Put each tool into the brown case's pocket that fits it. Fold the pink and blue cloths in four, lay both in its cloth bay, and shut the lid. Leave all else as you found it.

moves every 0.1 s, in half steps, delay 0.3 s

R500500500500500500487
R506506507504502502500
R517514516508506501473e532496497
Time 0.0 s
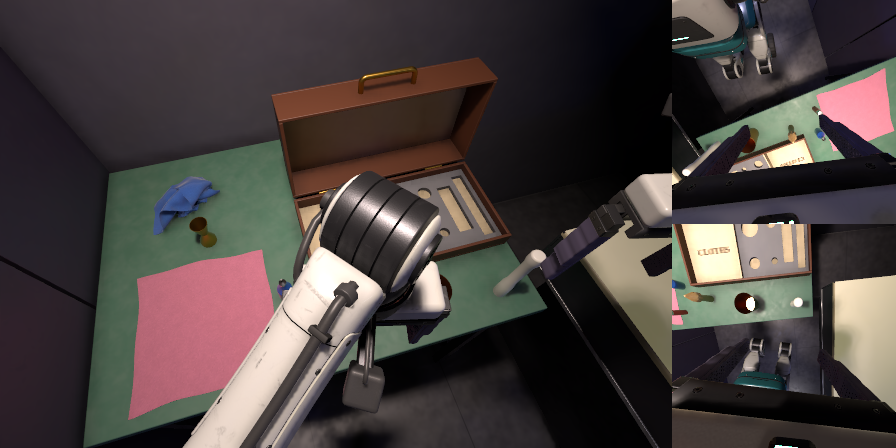C559 R582609294500600500600500503128e620572237 L501616273500600500400500497128e462579217

R533526535515514507500e566498499
R546542554522520514479e603506501
R548558568524520529500e636528511
R540570577520516544493e652560527
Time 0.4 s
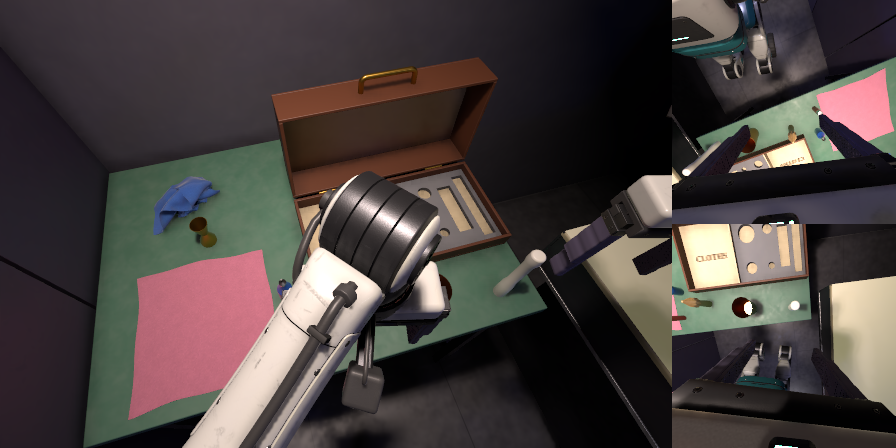C559 R584611296499600504600501500101e623572236 L501616273500600500400500497128e462579217

R528578574506516555500e635578537
R515580564488516560493e603584540
R507578547470526557500
R509572533450540548494
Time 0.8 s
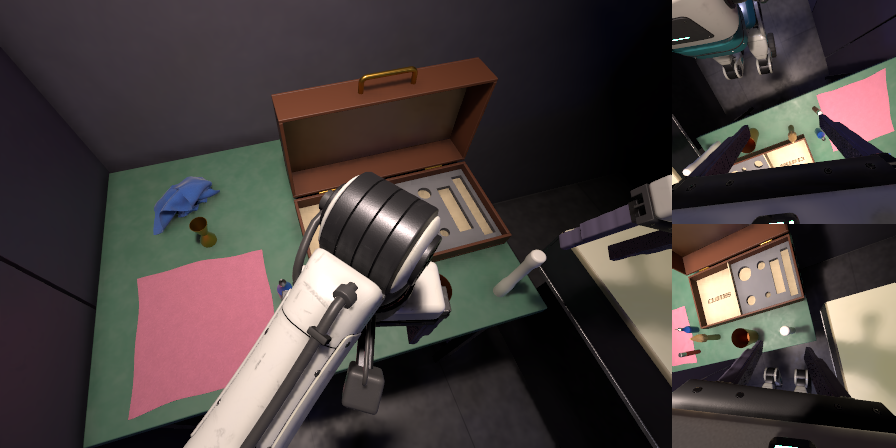C559 R594624311476595520595527487076e650578239 L501616273500600500400500497128e462579217

R511564518433552536500
R516558509422560526500
R515552505418560516500
R514548502422554508500e484552545
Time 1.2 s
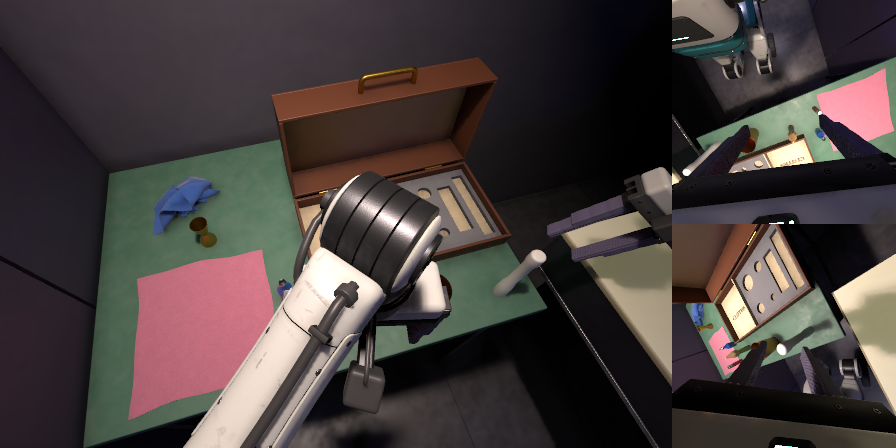C559 R596641321444582506572552454063e666595249 L501616273500600500400500497128e462579217

R511538500437540502500e487550538
R509524500457524498500e484532526
R504512500477512498500e484512515
R500506500489506500500
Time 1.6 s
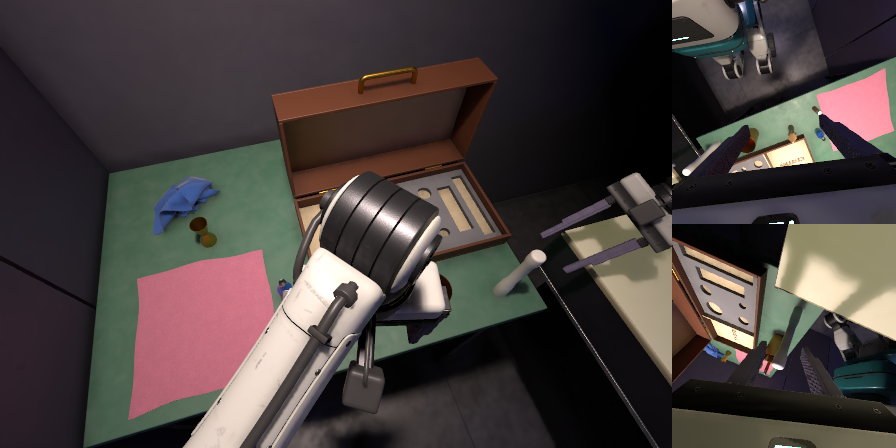C559 R599652322433573485537516409063e664606258 L501616273500600500400500497128e462579217

hold
hold
R502500501500500500500
hold
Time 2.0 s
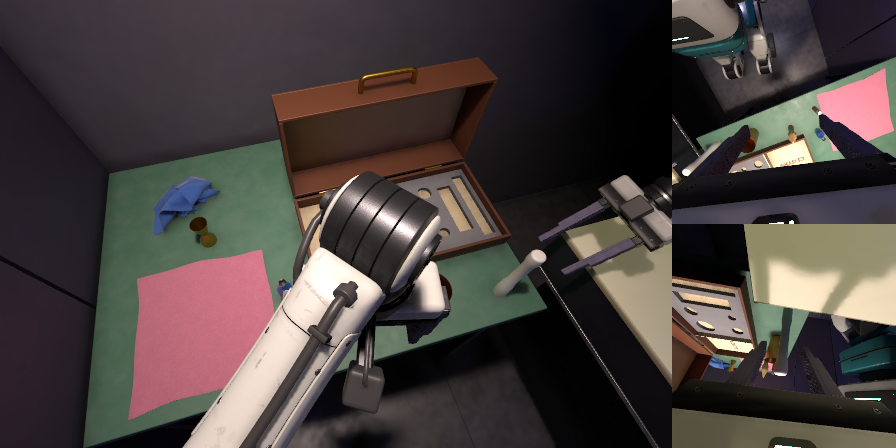C559 R600654322432571480529500404063e661611262 L501616273500600500400500497128e462579217

hold
R498502499
R491514496
R481528494
R467544490
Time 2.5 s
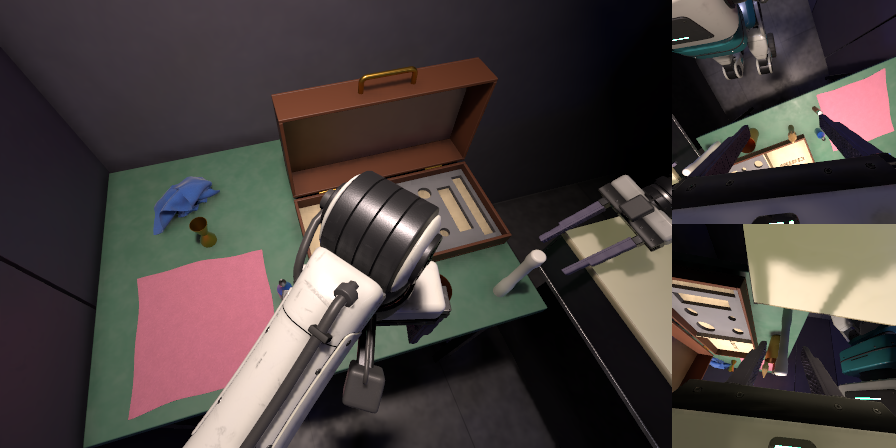C559 R600654322432571479529500404063e661611262 L501616273500600500400500497128e462579217

R458556485
R460554486
R469540490
R479526493
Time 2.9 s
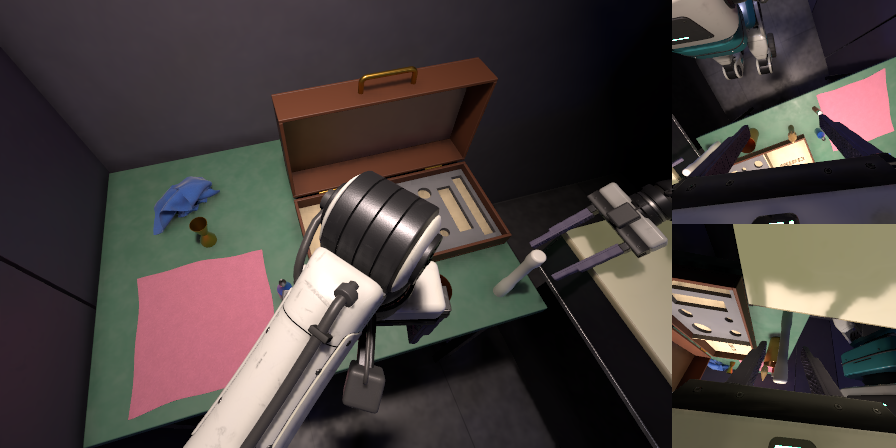C559 R596660320432571479529500404063e662612262 L501616273500600500400500497128e462579217

R486516496
R494506499
hold
hold
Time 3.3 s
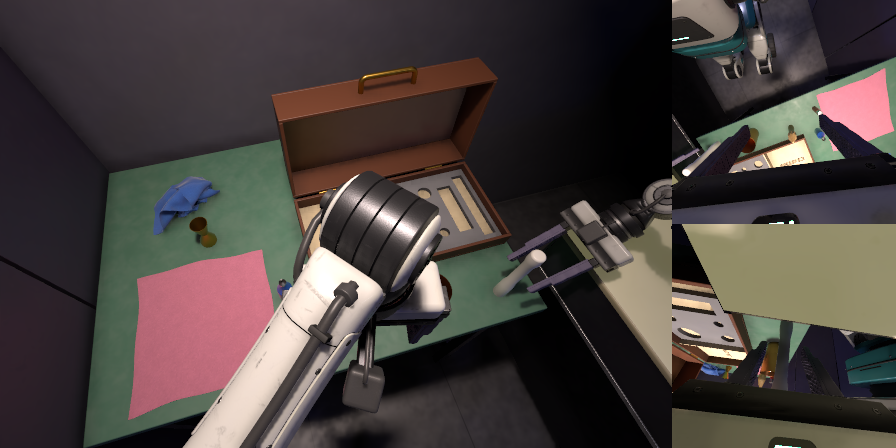C559 R589669318432571479529500404063e663615262 L501616273500600500400500497128e462579217

R500500500500500500460
R500500500500500500460
R500500500500500500460
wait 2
R500500500500500500460
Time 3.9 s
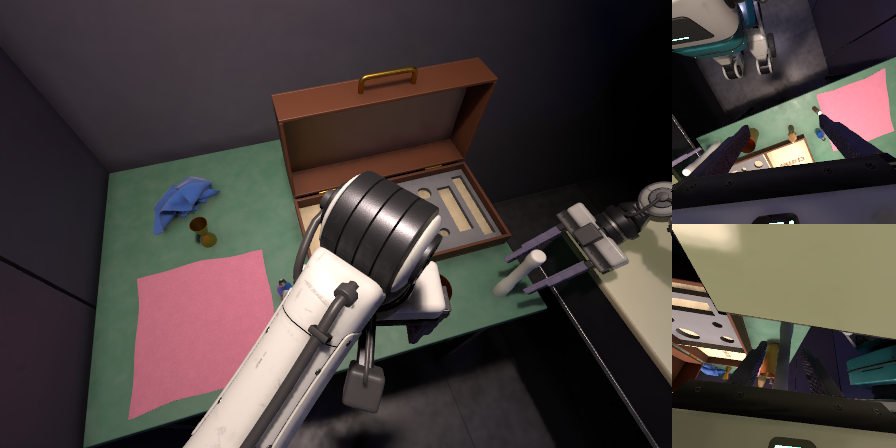C559 R588670318432571479529500404063e663615263 L501616273500600500400500497128e462579217

R500500500500500500476
hold
hold
hold
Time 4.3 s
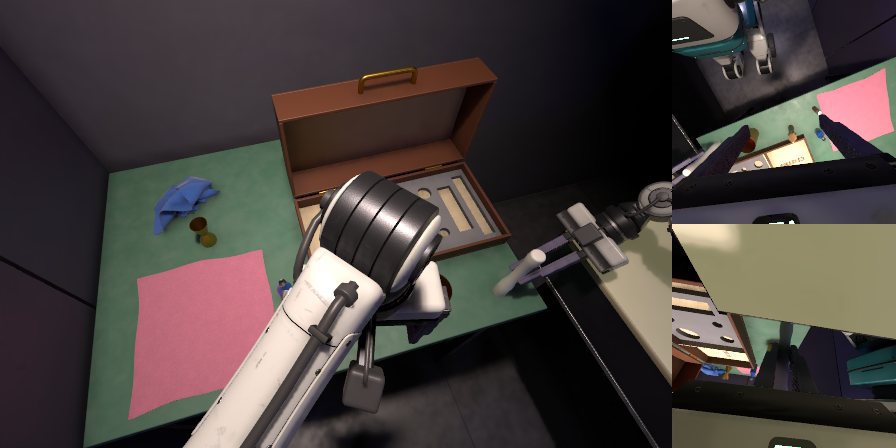C559 R588670318432571480529500404021e663615263 L501616273500600500400500497128e462579217

R500492500
R499480502502500501500
R496462514512498503500
R495450531528494506500e500478491
R492444556551488508500e500476489
R488444580573482504500
R488462600588476496500
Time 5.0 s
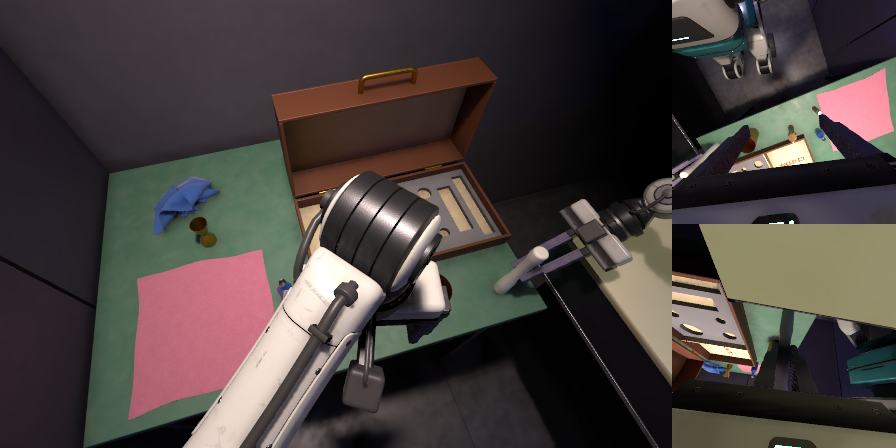C559 R588666319432571482529504405021e663614262 L501616273500600500400500497128e462579217

R489484611597472485500
R494512616598468472500e487502509
R494532614595464460500e475504517
R495544608589464444500
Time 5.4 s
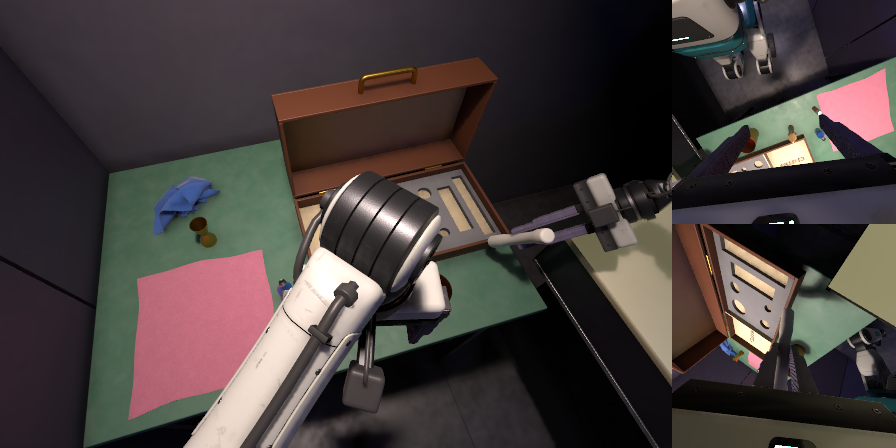C559 R586655335431572508541549423021e662610261 L501616273500600500400500497128e462579217

R495550599581466433500
R492550584570466424500
R492550571558468421500e425498525
R492546556540476430500e429512525
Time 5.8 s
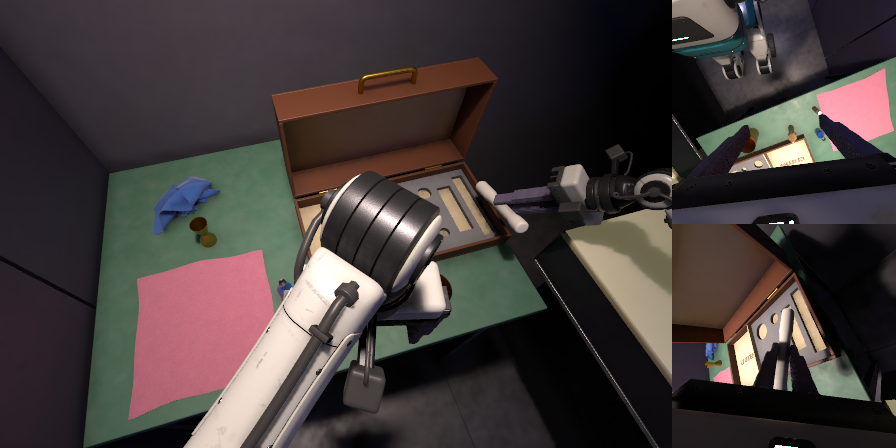C559 R585661359446572543573566482021e657611264 L501616273500600500400500497128e462579217

R495542540527484446500e444522523
R498532523515492467500e467520514
R500520509505496485500e488516508
R501508503
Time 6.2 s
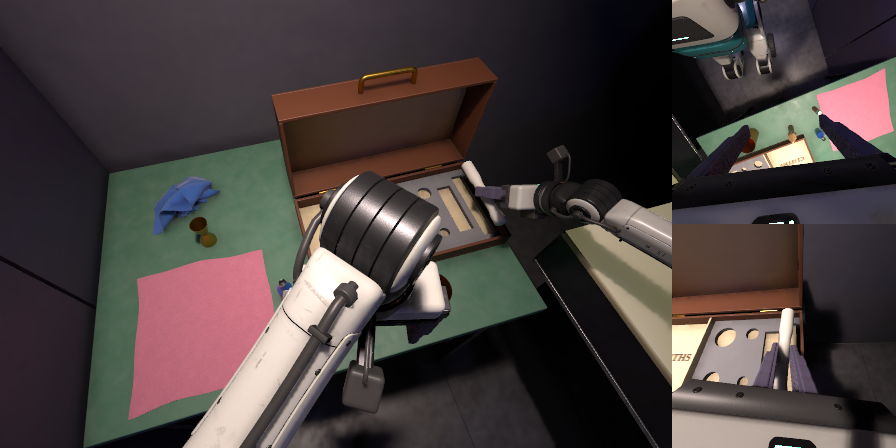C559 R583671375472571564596517522021e642612269 L501616273500600500400500497128e462579217

R500506500
hold
hold
hold
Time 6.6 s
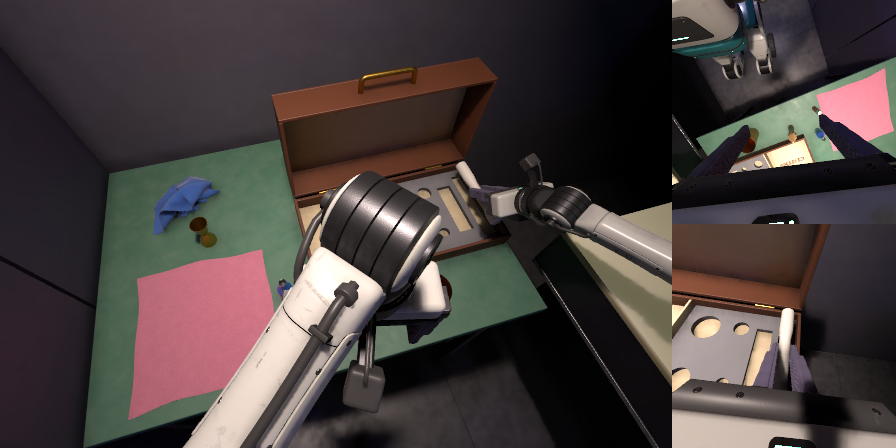C559 R583676378481571568596500527021e638615272 L501616273500600500400500497128e462579217

R501508498
R501516498
R503524499
R503528499
R501528498
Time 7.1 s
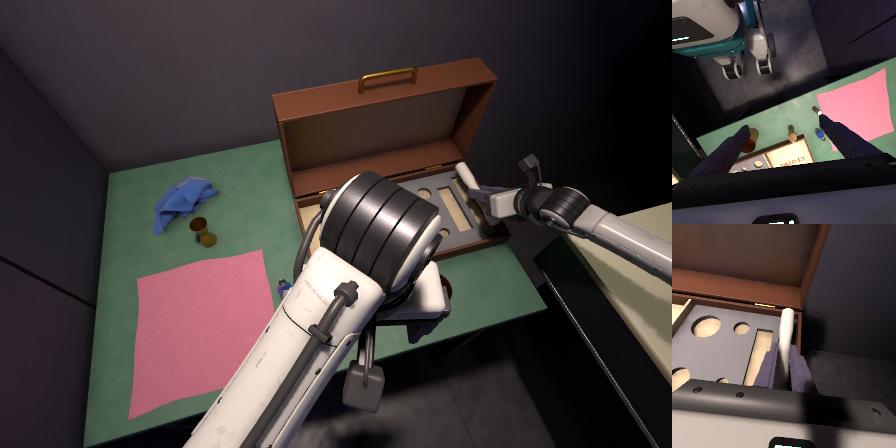C559 R582676378481571568596500527021e638615272 L501616273500600500400500497128e462579217

R501524498
R500516500e503514503
R500508500e505512502
Re504506502
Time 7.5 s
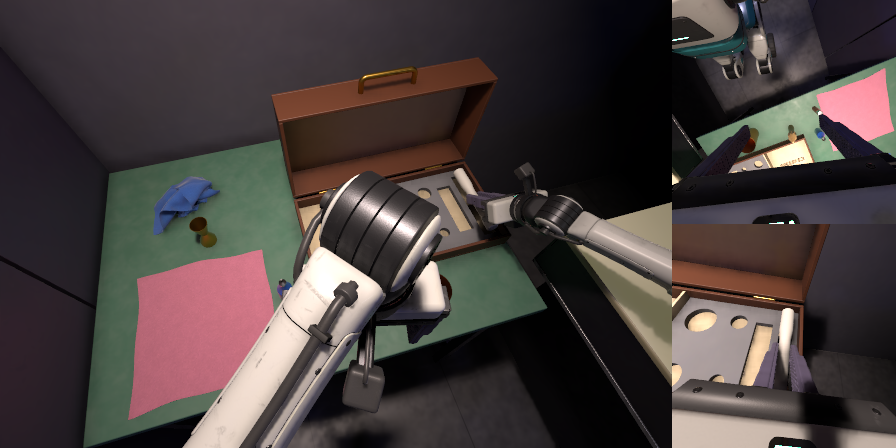C559 R583682378481571568596500527021e638617272 L501616273500600500400500497128e462579217

hold
hold
hold
R500500500500500500510
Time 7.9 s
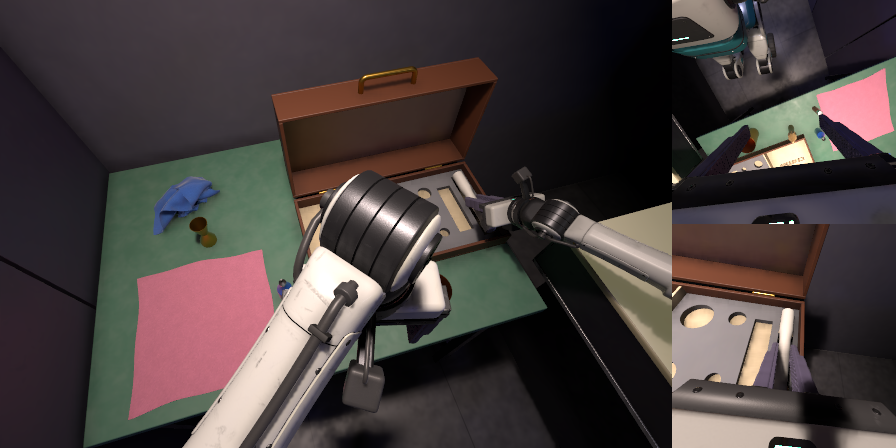C559 R583685378481571568596500527021e639619273 L501616273500600500400500497128e462579217

R500500500500500500509
hold
hold
hold
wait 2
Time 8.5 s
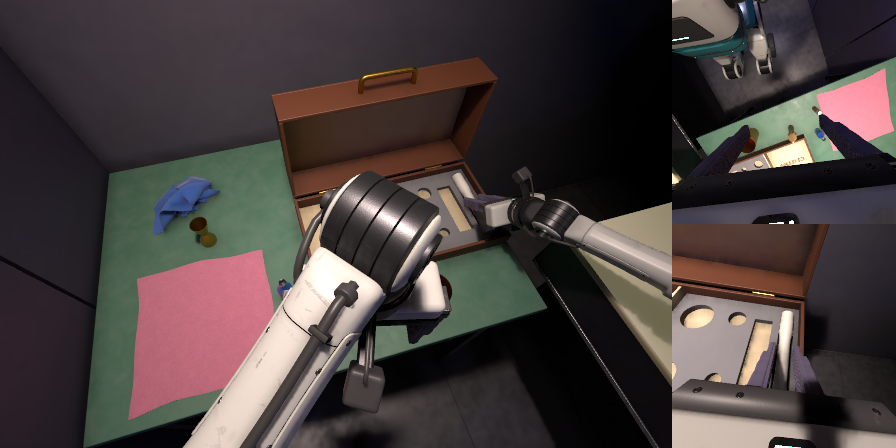C559 R583685378481571568596500527030e639619273 L501616273500600500400500497128e462579217

R500498500
R499488497
R500472496
R499450488499502502504
R494428480499504508500
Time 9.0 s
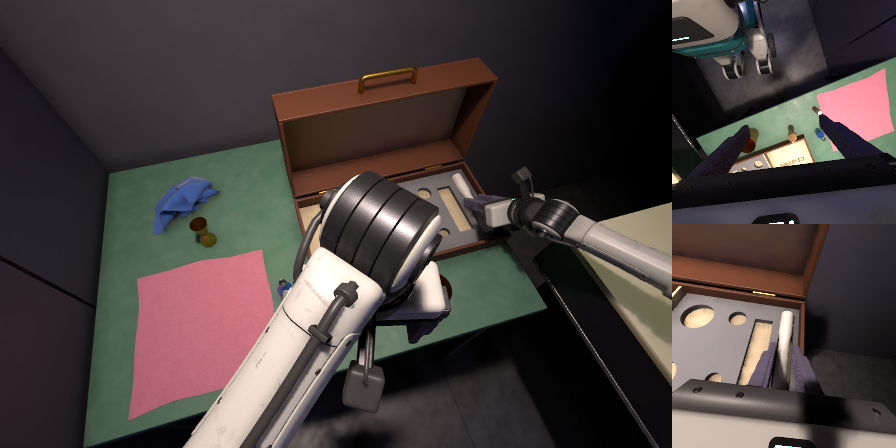C559 R583684378481571568596500527030e639620273 L501616273500600500400500497128e462579217

R480416467493508521511
R457420450488516536500
R435432435479522552507
R416446424468526565500
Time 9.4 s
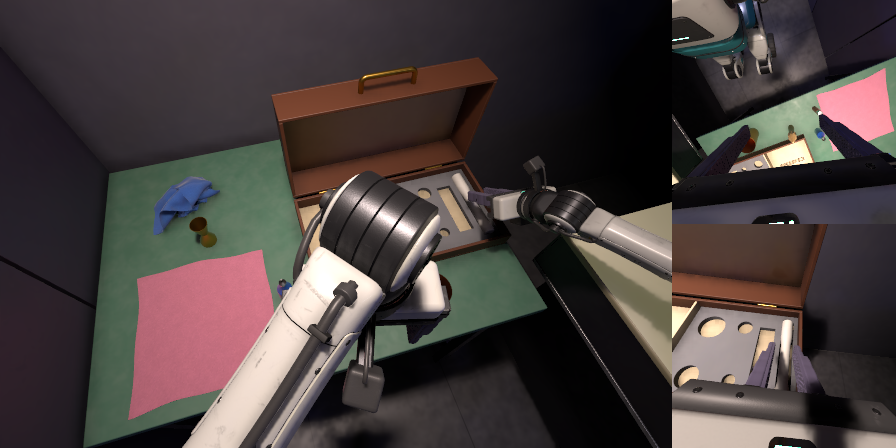C559 R582672374479571568597505525041e641614271 L501616273500600500400500497128e462579217

R406456418458528573507
R401466409448528575500
R401472404438524573507e515510500
R400476400428522571500
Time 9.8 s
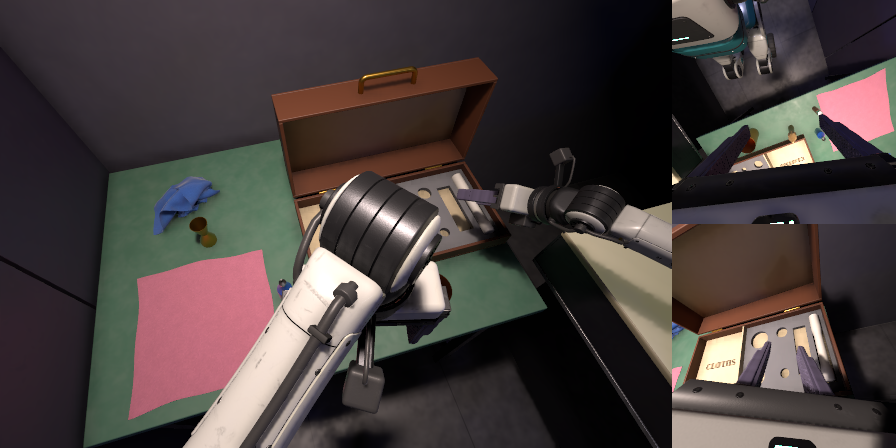C559 R566658360461570560588547503055e646608267 L501616273500600500400500497128e462579217

R400484400421520563505
R401494403414520553500
R402508407411524541506
R402520412410528529500
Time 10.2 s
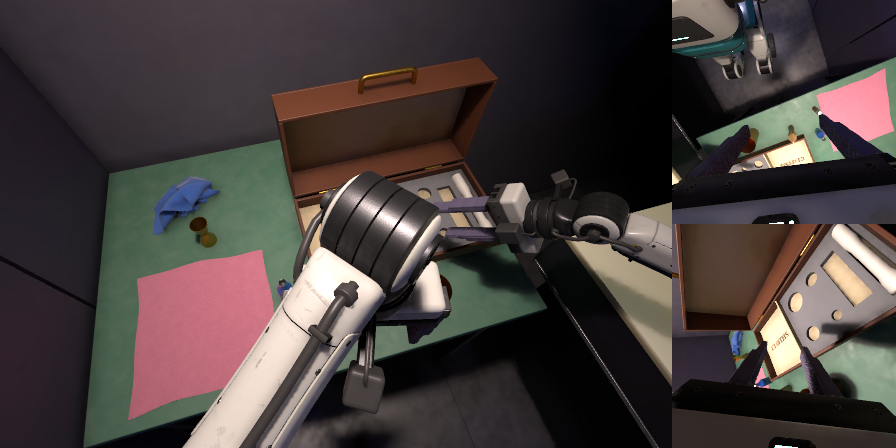C559 R545652339433565537550575458067e649609267 L501616273500600500400500497128e462579217

R407528420417528519500e448510514
R415532431424526512500e445506510
R433526445439522508500
R455518464461514504500
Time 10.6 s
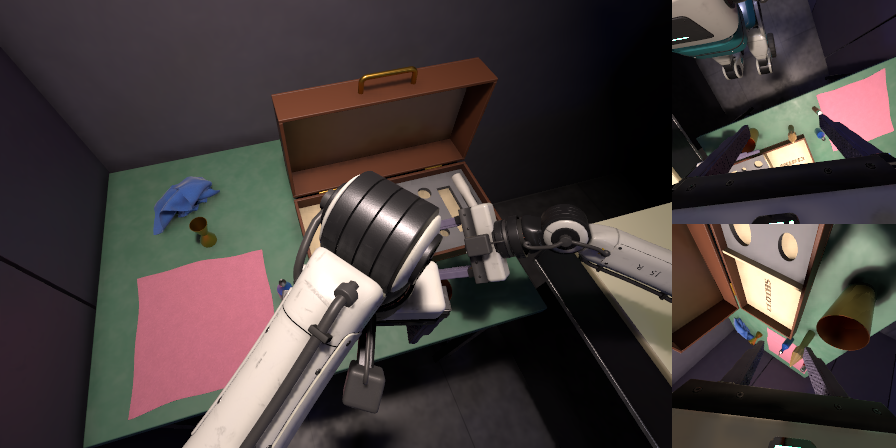C559 R524654319420560510519540410073e642614271 L501616273500600500400500497128e462579217

R476510480479508502500
R491504491491504500500
R497500497
R499500497500500500500
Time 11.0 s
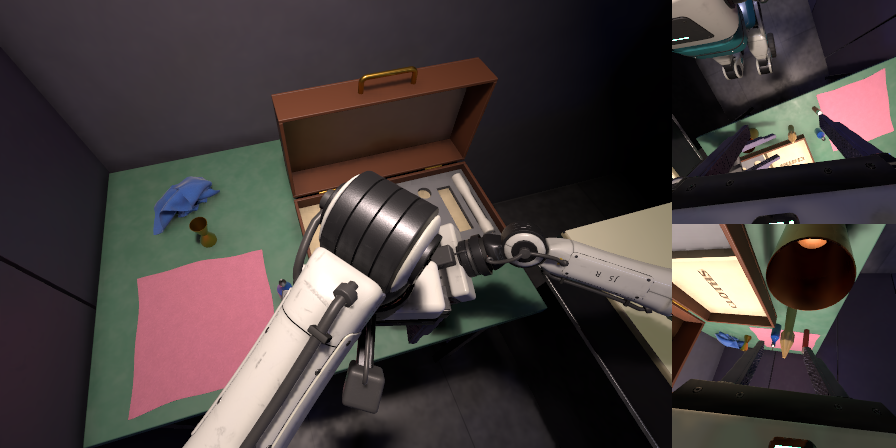C559 R511659309418558499505505400073e632616273 L501616273500600500400500497128e462579217

hold
hold
hold
R489512500
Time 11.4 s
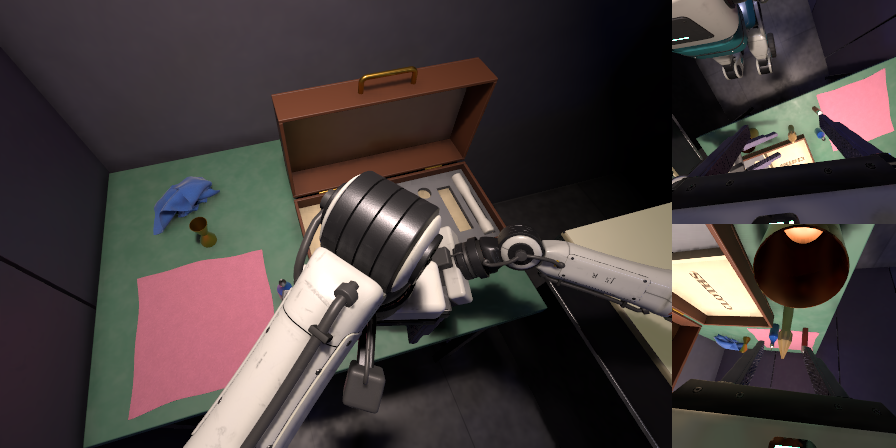C559 R510659308418557498503500400073e631616273 L501616273500600500400500497128e462579217

R474524499
R458540496
R450550495
R451546496
R460534497
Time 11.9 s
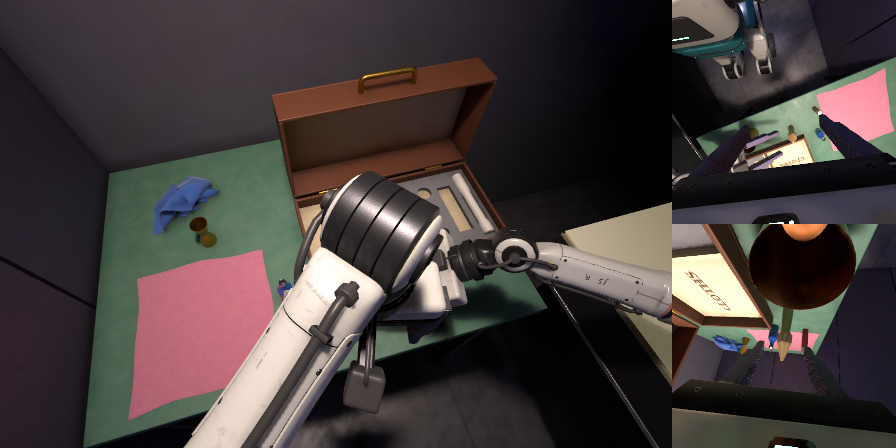C559 R507662307418557498503500400073e628617273 L501616273500600500400500497128e462579217

R474520499
R485512500
R493504501
hold
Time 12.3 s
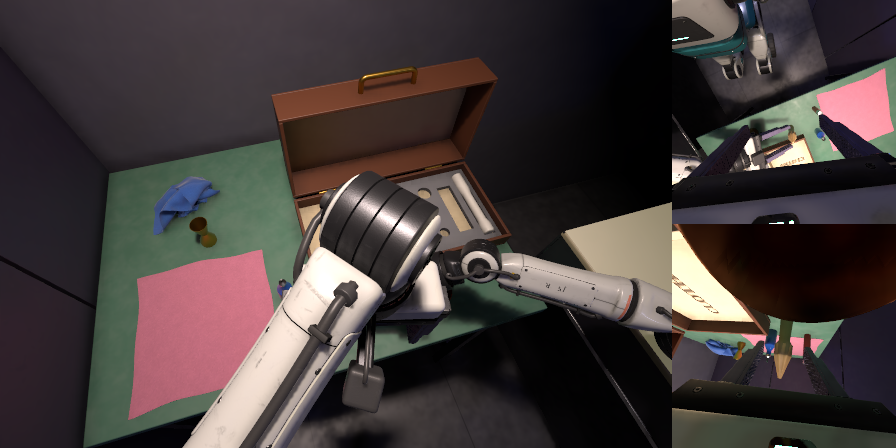C559 R497671306418558498503500400073e619623274 L501616273500600500400500497128e462579217

R500500500
R501500498500500500460
R500500500500500500460
R500500500500500500460
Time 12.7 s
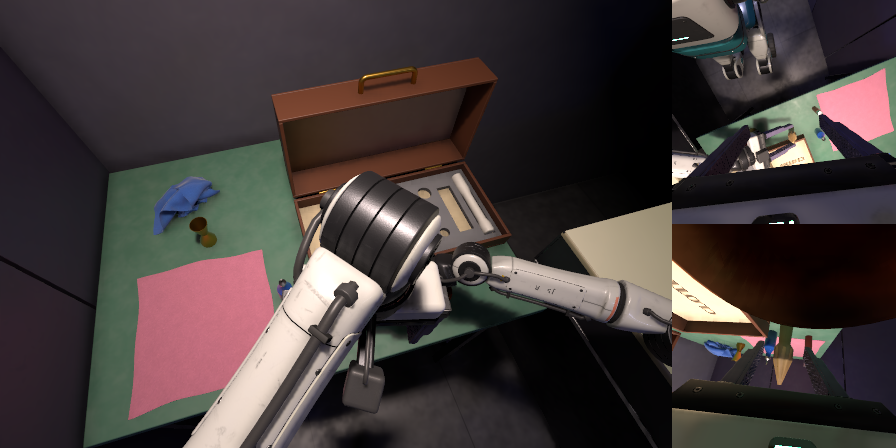C559 R495673307418557498503501400073e617624275 L501616273500600500400500497128e462579217

R500500500
R500500500500500500460
R500500500500500500462
R500500500
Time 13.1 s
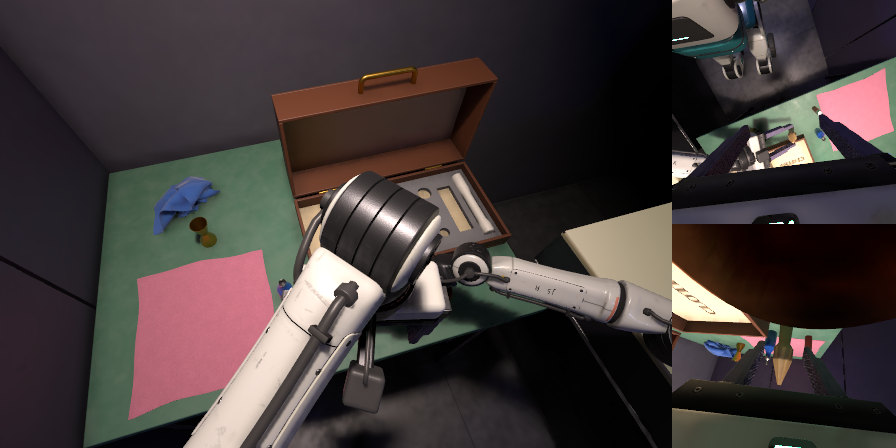C559 R495673306418557498503500400060e617624275 L501616273500600500400500497128e462579217

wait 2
R500490500
R502480501
R511464509510496498500
R527452519524488496500
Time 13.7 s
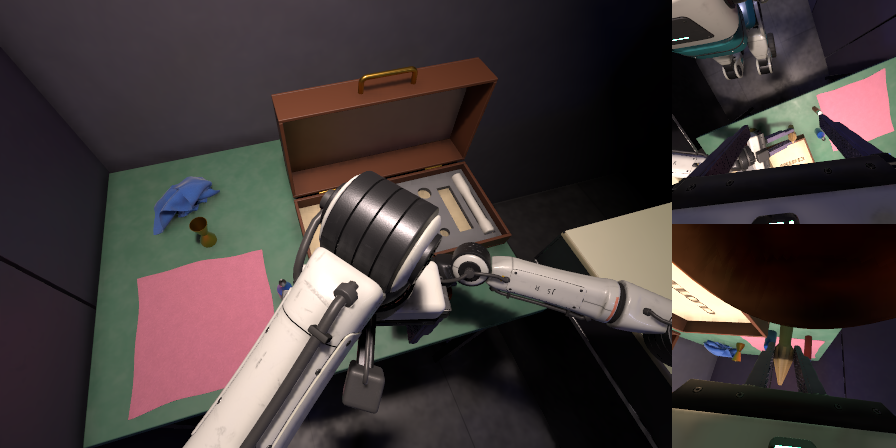C559 R495673306418558498503500400034e617624275 L501616273500600500400500497128e462579217

R549446533544478489500
R567444546562470484500
R581446559572464478500e535454485
R589454571577460471500e532458484
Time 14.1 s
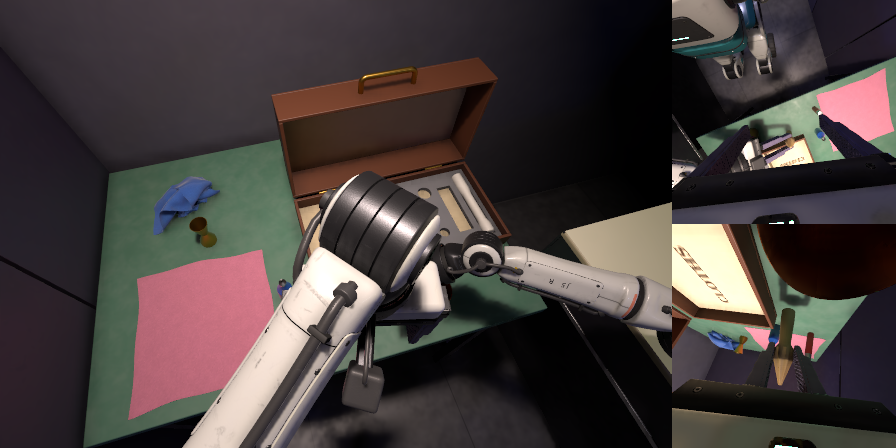C559 R499664309420560500509513401034e619620274 L501616273500600500400500497128e462579217

R590470583577462467500
R587488590575468461500
R584504600569472454500
R584514604565474448500
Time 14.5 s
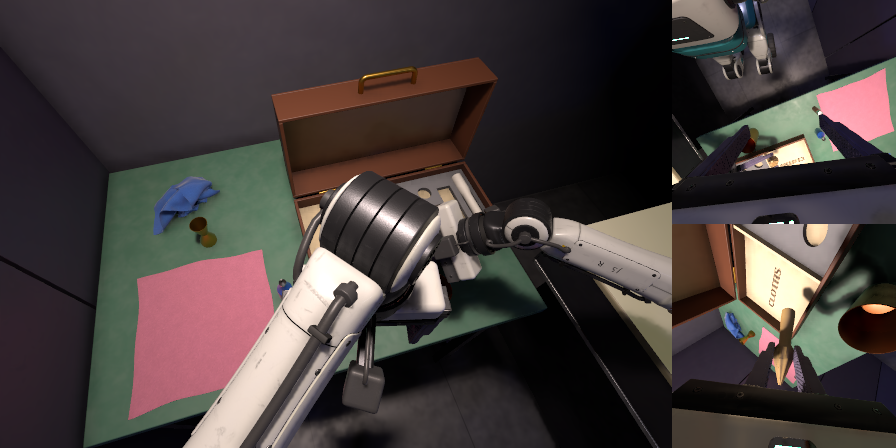C559 R517653323429569515540557428034e626610271 L501616273500600500400500497128e462579217

R585522602557474442500
R587526599549474441500
R590534587539472443500
R593546575530468443500e489516506
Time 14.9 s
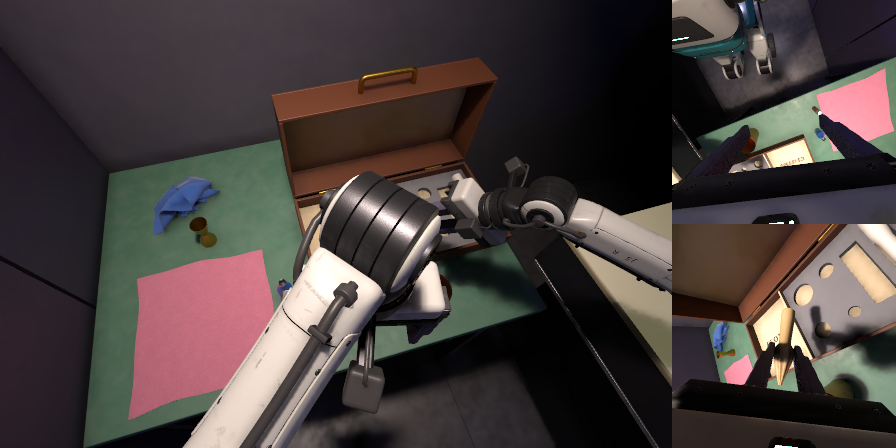C559 R536655345450577539574562473034e628607269 L501616273500600500400500497128e462579217

R594556564524466447500e499520508
R588560553520468452500
R574558540513474462500
R555548529508480473500
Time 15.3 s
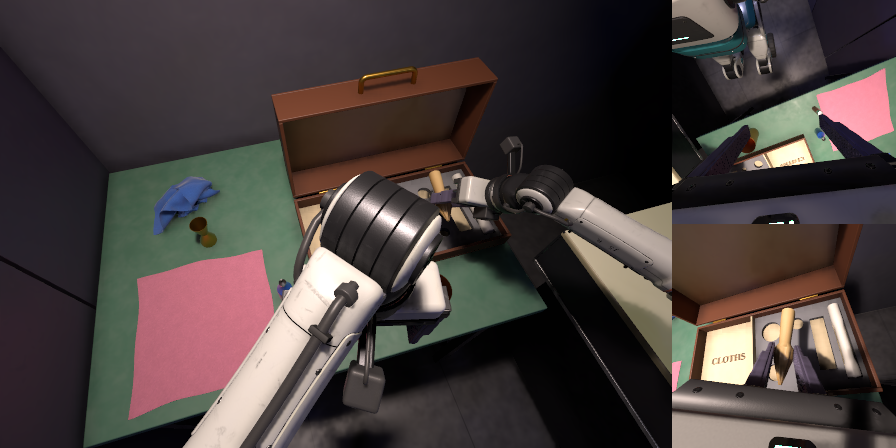C559 R556663363473581552596528506034e624610271 L501616273500600500400500497128e462579217

R530532516505488485500
R513520506
R504510502499500497500
hold
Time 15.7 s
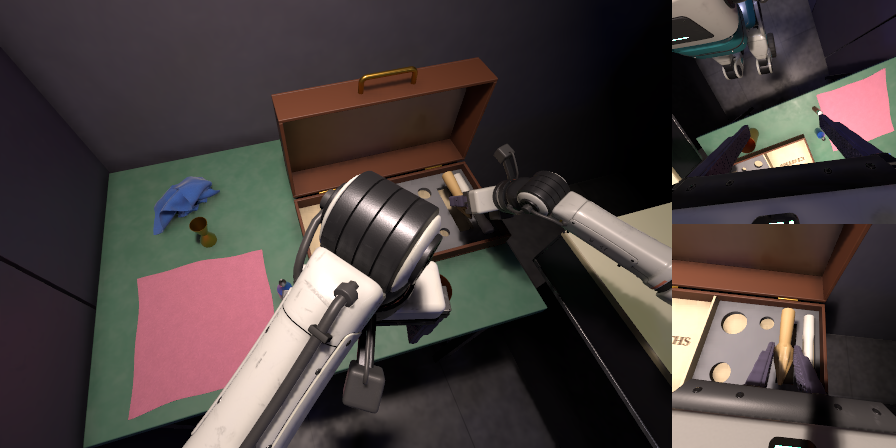C559 R570674371484582555597502526034e626615273 L501616273500600500400500497128e462579217

R498500499500500500500
hold
hold
hold
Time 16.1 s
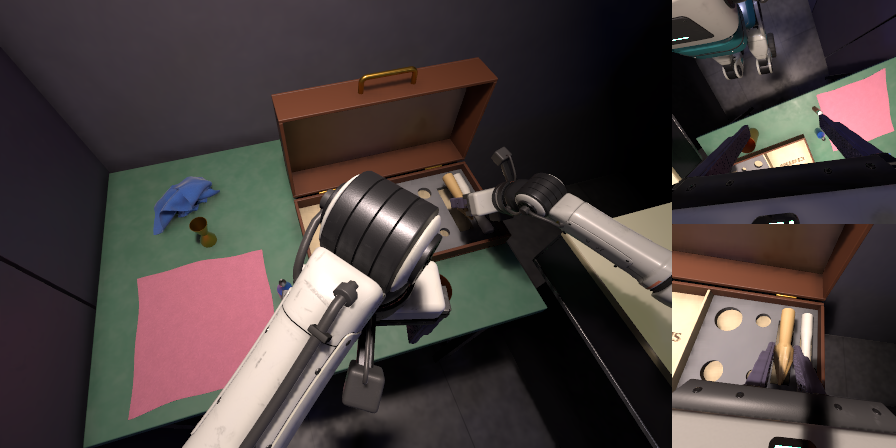C559 R571676371485582555596500526034e625617273 L501616273500600500400500497128e462579217

R500508500
R500516500
R502526501498500499500
R502530501
R500528500
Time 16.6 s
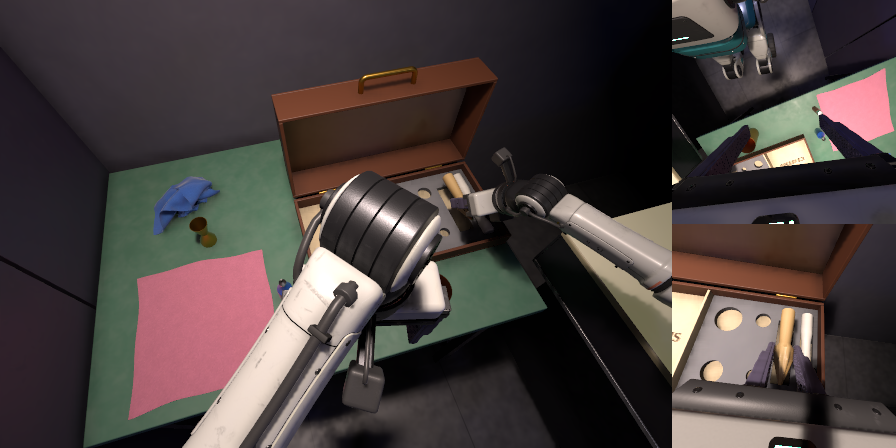C559 R571677371485582555596500526034e626617273 L501616273500600500400500497128e462579217

R500522500
R500516500
R500510500
R500504500
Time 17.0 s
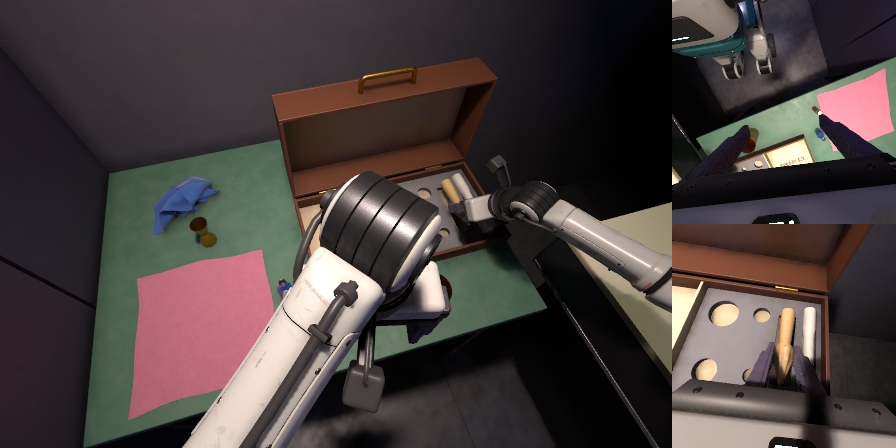C559 R572683371485583554596500526034e626620274 L501616273500600500400500497128e462579217

hold
hold
R500500500500500500510
R500500500500500500509
